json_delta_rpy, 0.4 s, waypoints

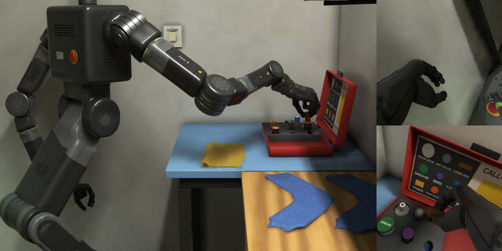R 596 -440 896, 37 13 -92, 72 -66 20, 10, tips 15 35 124, 24 59 125, 7 59 125, -10 43 56, -22 42 51. L 71 254 488, 28 5 -96, -95 -16 -28, 16, tips 15 -31 124, 23 -62 125, 7 -63 125, -10 -40 66, -21 -39 59. Base. Camera -880 -1613 1274, 61 76 -22, 78 -63 -2

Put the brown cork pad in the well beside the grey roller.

{"right": {"position": {"x": -5.5, "y": -13.3, "z": -20.2}, "rotation": {"roll": -0.8, "pitch": -0.4, "yaw": 1.7}, "grip": 0.00, "thumb": {"thumb_x": 1.0, "thumb_y": 10.0, "thumb_z": -3.2}, "index": {"index_x": -0.9, "index_y": -4.9, "index_z": -1.7}, "middle": {"middle_x": -0.4, "middle_y": -5.6, "middle_z": -2.5}, "ring": {"ring_x": -0.1, "ring_y": 0.3, "ring_z": -0.1}, "little": {"little_x": 0.6, "little_y": -0.4, "little_z": 0.3}}, "left": {"position": {"x": 0.1, "y": 0.1, "z": -0.1}, "thumb": {"thumb_x": 0.5, "thumb_y": 0.1, "thumb_z": 0.8}, "index": {"index_x": 0.0, "index_y": -0.1, "index_z": -0.7}, "middle": {"middle_x": 0.0, "middle_y": -0.6, "middle_z": 0.4}, "ring": {"ring_x": -0.1, "ring_y": 0.1, "ring_z": -0.3}, "little": {"little_x": -0.5, "little_y": 0.0, "little_z": 0.1}}}
